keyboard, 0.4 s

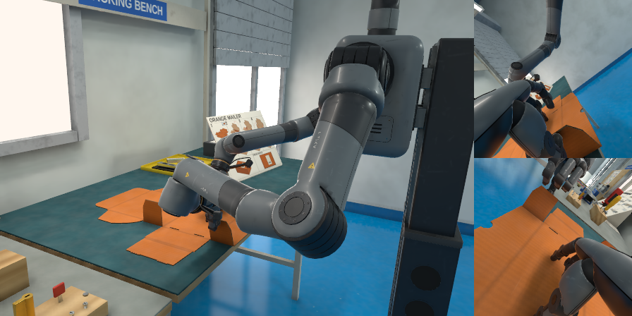R -60 463 1109, 0 100 -1, -48 -1 -88, 64, tips 17 -9 122, 28 99 125, 6 44 75, -13 40 67. L -26 398 927, 22 85 48, -36 53 -77, 27, tips 17 -17 109, 27 -76 109, 6 -44 75, -13 -40 67. Base. Camera 1299, 1 24 97, 100 -4 0

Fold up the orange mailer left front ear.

R> x15 L> d21 f32 w42 k8 j4 x1 thumb 0 0 -1
